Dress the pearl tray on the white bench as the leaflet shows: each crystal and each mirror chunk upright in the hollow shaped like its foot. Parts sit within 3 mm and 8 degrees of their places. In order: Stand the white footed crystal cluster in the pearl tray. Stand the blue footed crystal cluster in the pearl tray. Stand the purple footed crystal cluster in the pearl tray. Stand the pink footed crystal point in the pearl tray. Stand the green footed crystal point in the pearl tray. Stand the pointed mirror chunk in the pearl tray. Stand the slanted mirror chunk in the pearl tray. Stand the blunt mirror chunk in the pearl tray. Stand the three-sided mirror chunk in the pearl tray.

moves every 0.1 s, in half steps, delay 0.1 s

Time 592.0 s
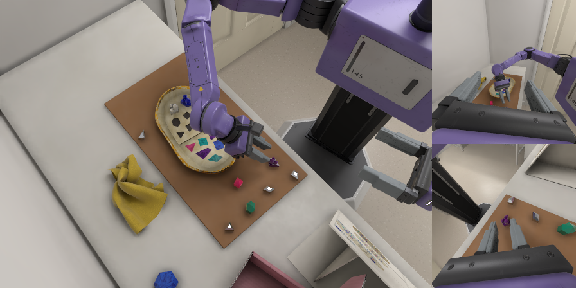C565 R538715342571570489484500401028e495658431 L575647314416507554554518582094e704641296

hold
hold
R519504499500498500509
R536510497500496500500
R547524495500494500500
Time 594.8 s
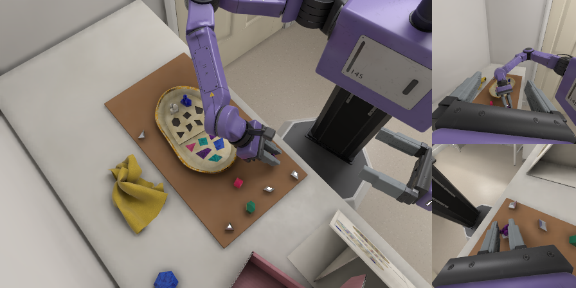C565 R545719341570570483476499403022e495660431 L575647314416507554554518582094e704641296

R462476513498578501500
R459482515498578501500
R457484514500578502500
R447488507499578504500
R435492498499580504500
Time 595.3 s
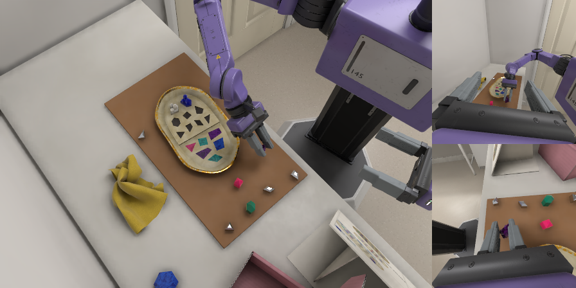C565 R537714344548570447427497431022e501663456 L575646314416507554554518582094e704641296

R418498488499580504500
R406500481500580502500
R401502477500580502500
R404502480501580504500
R413502485503580505500
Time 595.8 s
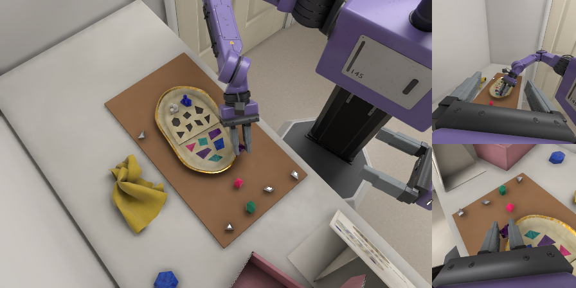C565 R521713342512571430403495478022e505666463 L575646314416507554554518582094e704641296

R422500491501580504500
R435498498501582504500
R445498505501582504500
R457496516503582503500
R466496529503580503500
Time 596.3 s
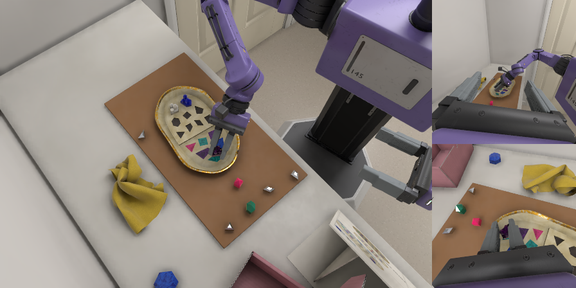C565 R503713340466571438410493542022e500662454 L575646314416507554554518582094e704641296

R476494546505580503500
R481494559506580501500e485476435
R486492575506582501500
R487494585506582500500
R488494598506582501500
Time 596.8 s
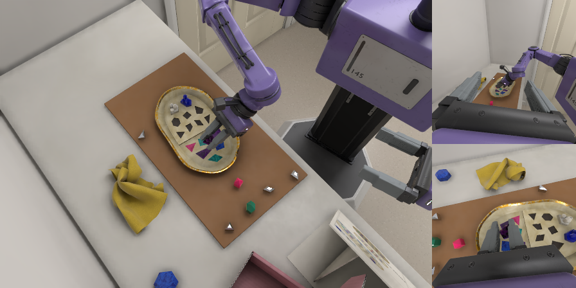C565 R498712348439571465443491582022e496657441 L575646314416507554554518582094e704640296

R490494607506582500500
R490498613506582500500
R487500612507580498500
R474506597507574498500
R463510575505562497500
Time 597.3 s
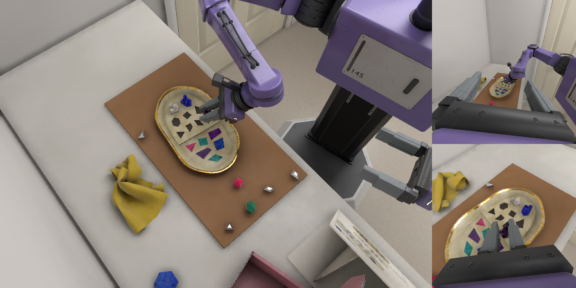C565 R494711372431572511505489599022e497653440 L575646314416507554554518582094e704640296

R470510546504540499500
R484504523
hold
hold
R502500500500502498500
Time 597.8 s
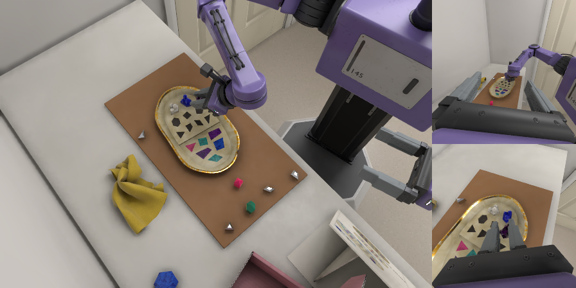C565 R489712382438572532533487594022e497653442 L574646314416507554554518582094e704640296

hold
hold
R496518501
R493534502
R493546504
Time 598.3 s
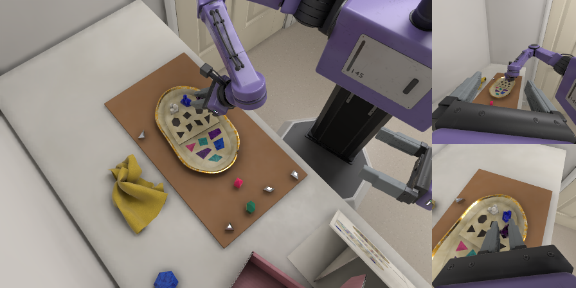C565 R489713382439572532534487593022e497653442 L575646314416507554554518582094e704640296

R495546503
R498536501500500500500
R500524500
R499512496
R497506495500500502500
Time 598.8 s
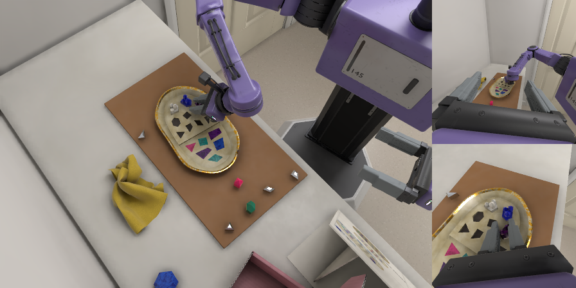C565 R488721383439572533534487593022e496657441 L575646314416507554554518582094e704640296

R499502498495500505500
R500502500487500509500
R501502502483500512500
R503504503483500512500
R503504503487500509500
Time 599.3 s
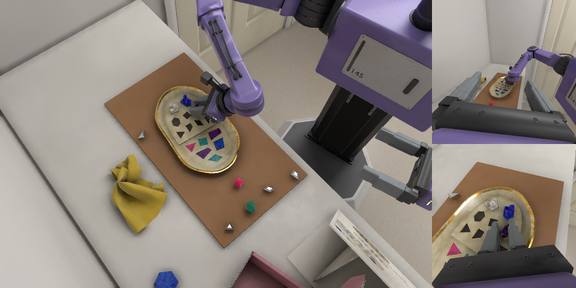C565 R488722382435571528534494594022e496658442 L575646314416507554554518582094e704640296

R501504502
hold
hold
hold
R502500500500500500511
hold
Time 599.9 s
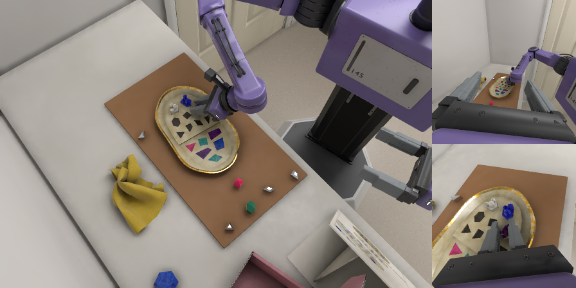C565 R488723383433570525534500594022e497659444 L575646314416507554554518582094e704640296

hold
R500500500
R500486500
R500462500
R500434490500494500500
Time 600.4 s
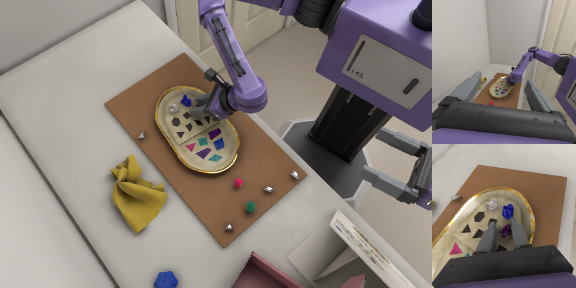C565 R488722383433570525534500594033e497659444 L575647314416507554554518582094e704640296

R505412470500482500500
R511418441501464502500
R519440406501444502500
R525470383501430502500
R532488370500422502500
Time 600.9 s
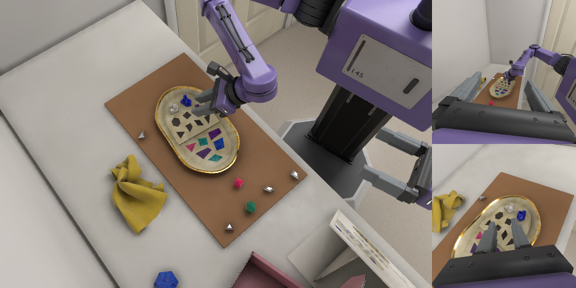C565 R491707371428569508511500599033e497653443 L575646314416507554554518582094e704640296

R540500372500420502500
R549506378498418501500e496518474
R559512387498418501500
R565516395498418501500
R576522401498418501500
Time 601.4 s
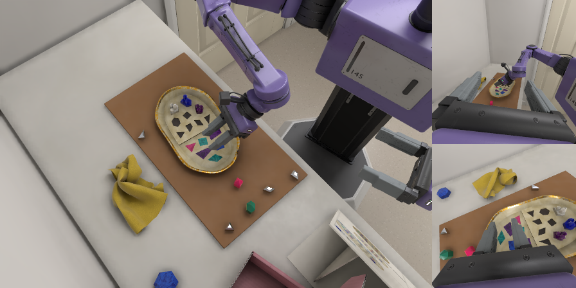C565 R500707345435568467454499589033e496654436 L575647314416507554554518582094e704641296

R585528408498420500500
R583534415496430499500
R567536422496448499500
R546534439499468498500
R525522465499484498500
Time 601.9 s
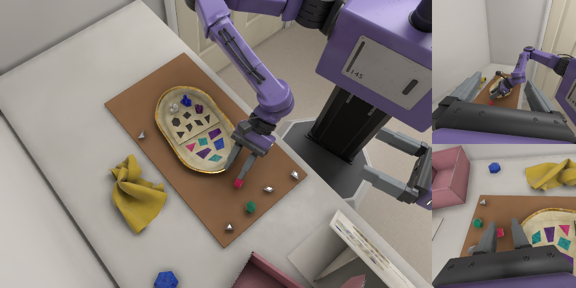C565 R516713326458567438417499555033e495657430 L575646314416507554554518582094e704641296

hold
hold
hold
hold
R493518494500504500500
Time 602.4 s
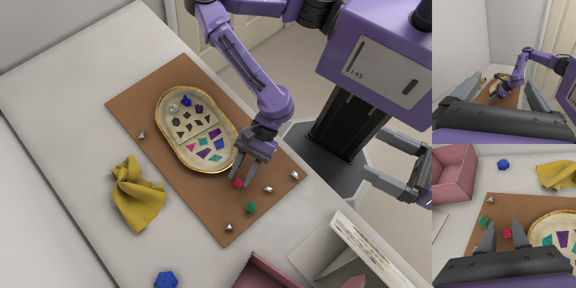C565 R518715323462567436414500552033e495658426 L575646314416507554554518582094e704641296

R490534489500506500500
R490546489502506500500
R496542493
R499530498
hold
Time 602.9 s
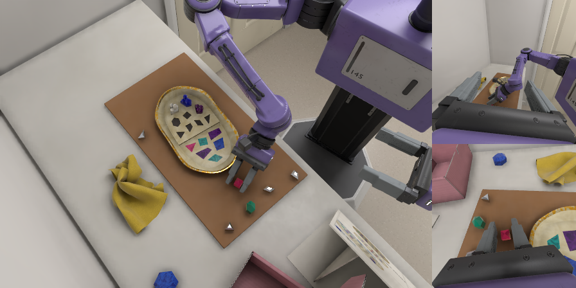C565 R517722321460567438416500554033e495660422 L575647314416507554554518582094e704641296

R500504502
hold
hold
R500500500500500500491
hold
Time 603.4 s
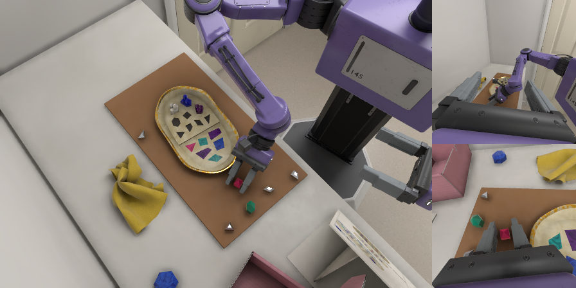C565 R517724321460567438416500554033e495661422 L575646314416507554554518582094e704641296

hold
R500500500500500500492
hold
R500500500500500500492
hold
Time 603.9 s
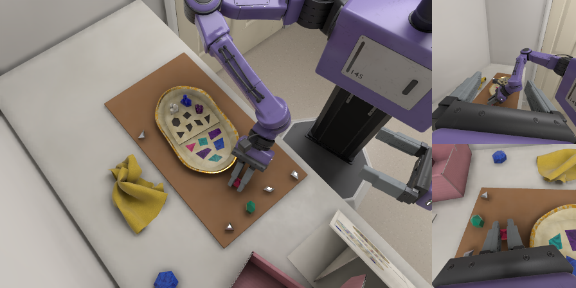C565 R517724321460567438416500554017e495661422 L575646314416507554554518582094e704641296

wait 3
R497478505
R490456516500502498500
R471442542499506496500
R452444570501508494500
R429454587502510492500
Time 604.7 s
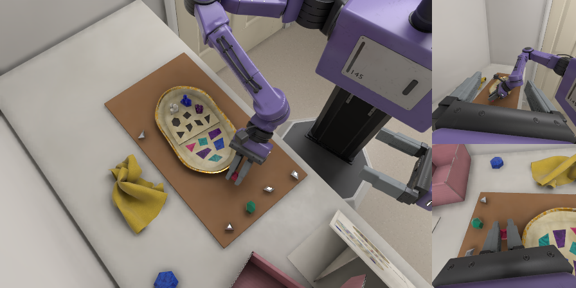C565 R514717326460568439417501556017e495659427 L575647314416507554554518582094e704641296

R412466596502512490500
R404478598502512490500
R401486601502512490500
R406494606502512492500
R414498613502512492500e575542620
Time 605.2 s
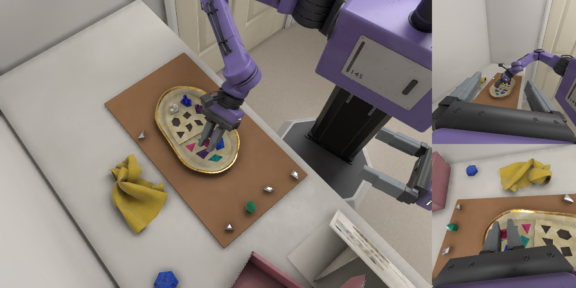C565 R495710347460572443422506562017e502664458 L575647314416507554554518582094e704641296

R425502617501510494500
R436504616501508494500
R458508603501506496500
R477510583501506496500
R491508551
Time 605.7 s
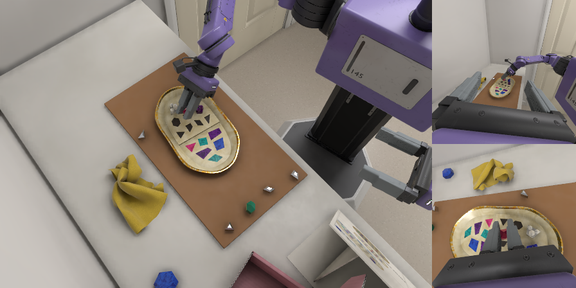C565 R481711371460574446426509567017e520672481 L575646314416507554554518582094e704641296

R498504524
R499502506500500500500
hold
R500500500
R500502500
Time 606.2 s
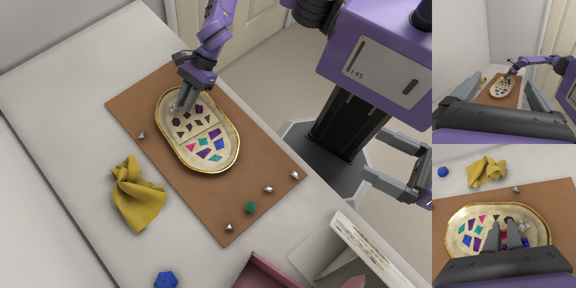C565 R480712375459574446427509568017e526674485 L575647314416507554554518582094e704641296

R497514497
R493530494
R495544495
R499546496
R502538499
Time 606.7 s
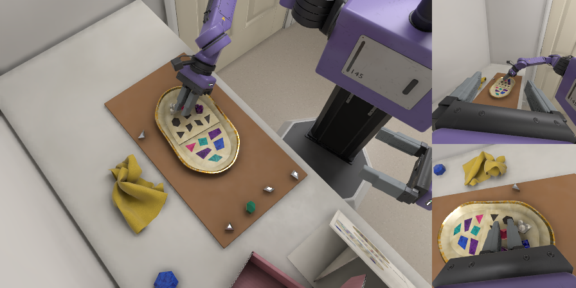C565 R479717375459574446427509568017e525674485 L575647314416507554554518582094e704641296

R502526500
R498514501
R494506500
R494502500500500508500
R498500500499500514500
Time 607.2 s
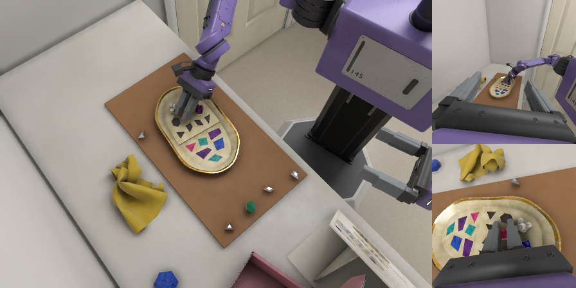C565 R479722375459574446427509568017e525674484 L575646314416507554554518582094e704641296

R502500500499500520500
R504502501499500522500
R504502501
R504504501
R502502500500500502500
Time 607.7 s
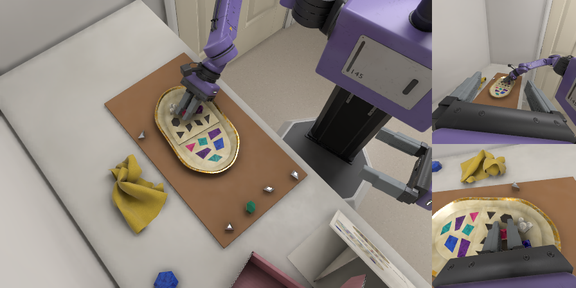C565 R479722375450568446426500568017e526675485 L575646314416507554554518582094e704641296

hold
hold
hold
R500502500500500500510
R500502500500500500504
hold
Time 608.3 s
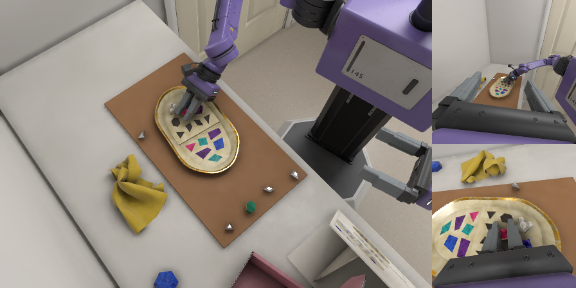C565 R480723375450567446426500568025e527675486 L575646314416507554554518582094e704641296

hold
R500488498
R497472497
R485452494
R468438488500502500500
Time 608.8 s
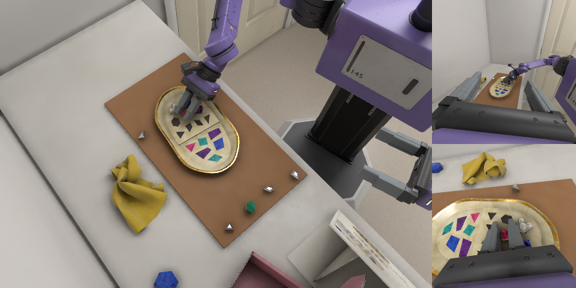C565 R479721375450567446426500568021e526675486 L575646314416507554554518582094e704641296

R461424482500508502500
R464408479498514501500
R471412476495520503500
R471434474495522505500
R475464477497520505500
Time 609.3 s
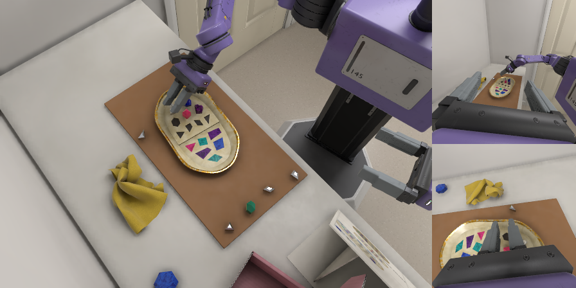C565 R473704371446566448431500573021e520673481 L574647314416507554554518582094e704641296

R481484485
hold
hold
hold
hold
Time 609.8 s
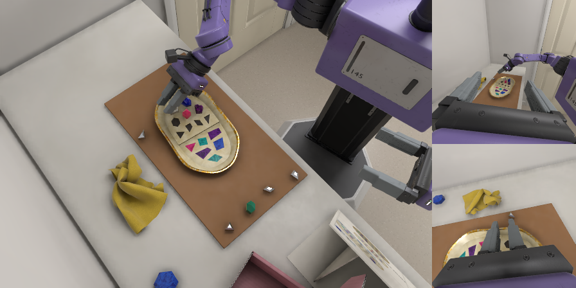C565 R469700368440564453438500578021e515671477 L575646314416507554554518582094e704641296

R515500483500498500515
R532498463500496500500
R557498438500490500500
R574498419500482500500
R586504404500472498500
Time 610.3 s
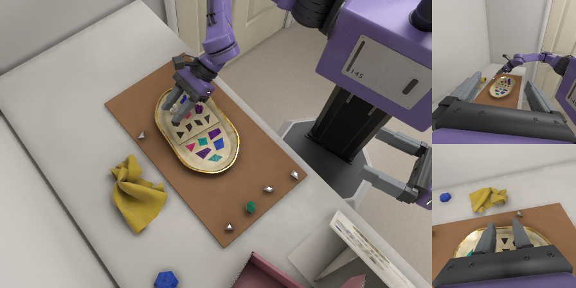C565 R475699361441564450435500576036e512669473 L575646314416507554554518582094e704641296

R592508397500462498500
R596514394500454498500
R599518393500450498500
R601524393500446498500
R600528395500442500500e469484418
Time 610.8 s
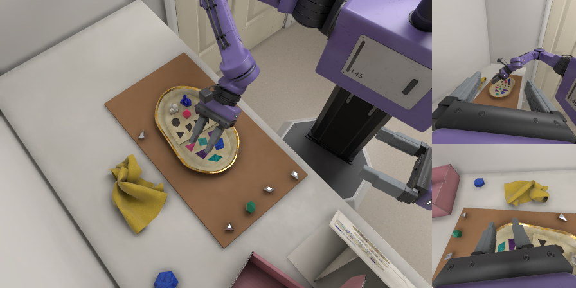C565 R495702338459565436415500553036e501662457 L575646314416507554554518582094e704641296

R600532397500442500500e472490413
R599534399500444500500
R596538402500448498500
R591542409500456498500
R577540422499468498500
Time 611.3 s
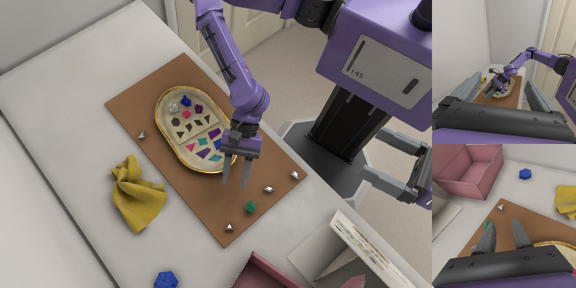C565 R515708318485566426402499519036e495659437 L574646314416507554554518582094e704640296

R561536439498480500500
R536522464498488500500
R516510483
R503502497
R500500500500500500500
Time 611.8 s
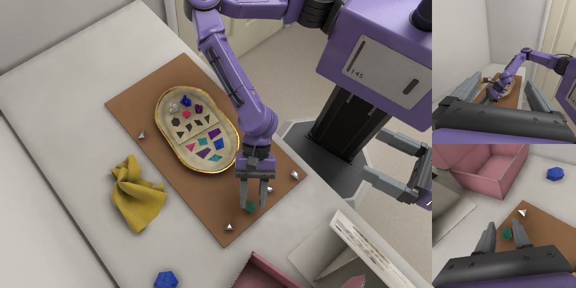C565 R527715306498566425400500503036e495659422 L575647314416507554554518582094e704640296

hold
hold
R500518492
R499534487
R499546487
R498544493
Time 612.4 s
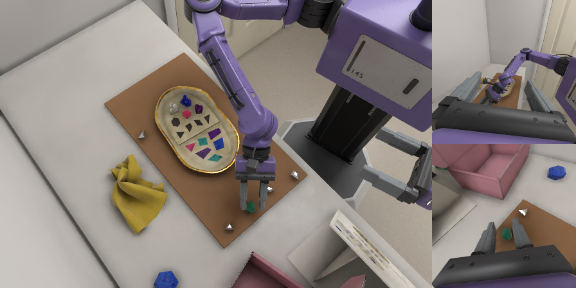C565 R527717305498566425400500503036e495660420 L575646314416507554554518582094e704640296

R500530498
R500514500
hold
hold
hold
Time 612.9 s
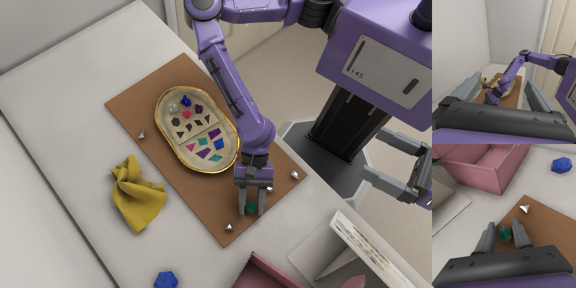C565 R527724304498566425400500503036e495663419 L575646314416507554554518582094e704640296

R500500500500500500491
hold
R500500500500500500491
hold
R500500500500500500492
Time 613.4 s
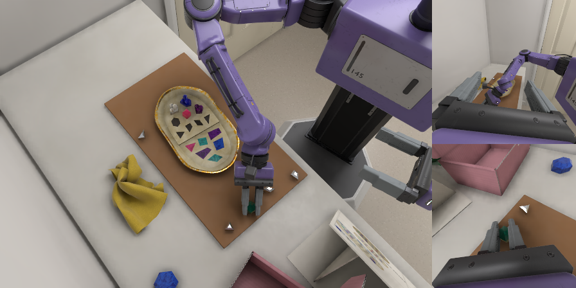C565 R527724304498566425400500503021e495663419 L575646314416507554554518582094e704640296

hold
R500500500500500500492
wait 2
R494478507500498500500
R487456517500496500500
R464444545504490501500
R445448573506484501500e504476602
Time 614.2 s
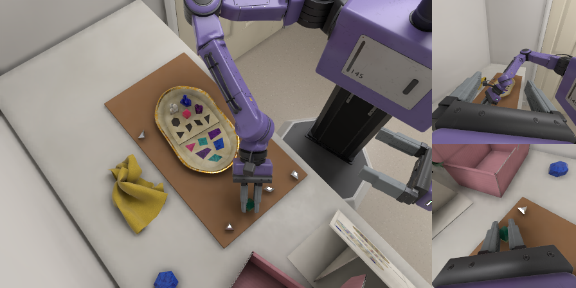C565 R525719306499566425400500502021e495661421 L575647314416507554554518582094e704640296

R427458595508478500500e510492624
R418466605508474500500
R415474611508474500500
R412482612508474500500
R412488614508474500500
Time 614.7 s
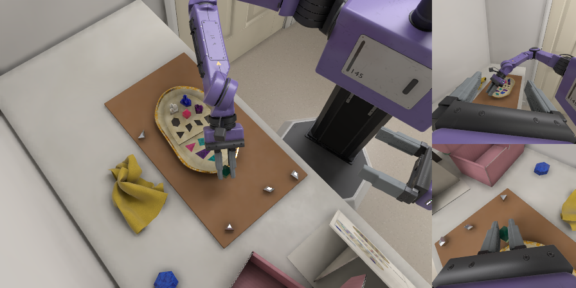C565 R511711324508570429401499487021e497660446 L574646314416507554554518582094e704640296

R411494616508474500500
R411496616508476500500
R411500616508476500500
R412504614506478501500
R413508610506482501500
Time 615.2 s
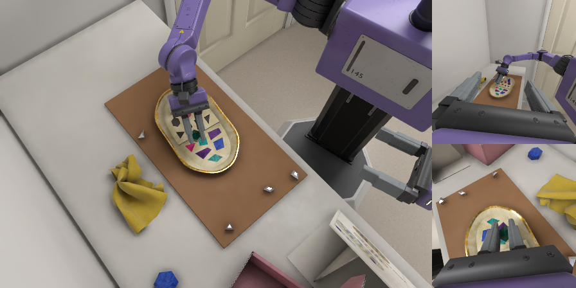C565 R490710352521574436405500468021e505666465 L575646314416507554554518582094e704640296

R424512597506486501500
R438512577
R461510548504494501500
R480506524502498500500
R494502507
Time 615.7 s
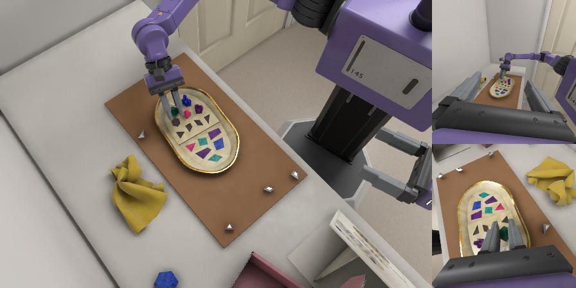C565 R476712369526575440408500460021e510669471 L574646314416507554554518582094e704640296

hold
hold
R503516497
R504534491
R504548491
R501548494
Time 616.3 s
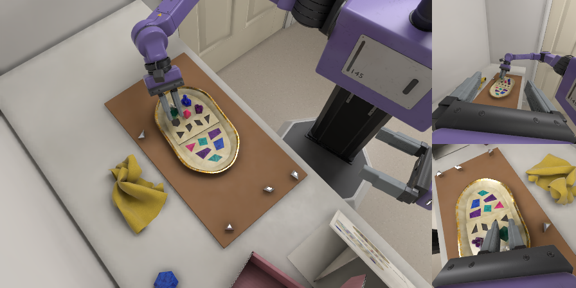C565 R476714369526576440408500460021e510669470 L575646314416507554554518582094e704640296

R500536500
R502524500
R502512499
R503506495498500500500
R503502497493500496500
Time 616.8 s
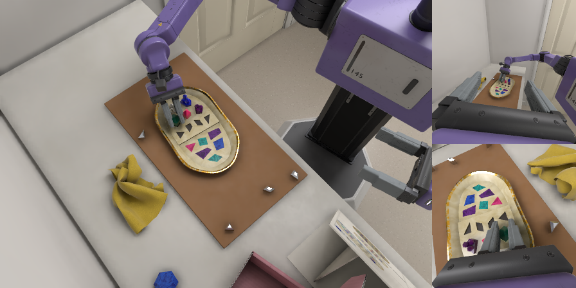C565 R476722368526576440408500460021e509669470 L575646314416507554554518582094e704640296

R500500500487500495500
R499500504482500491500
R499500504480500491500
R497502503485500494500
R498504501
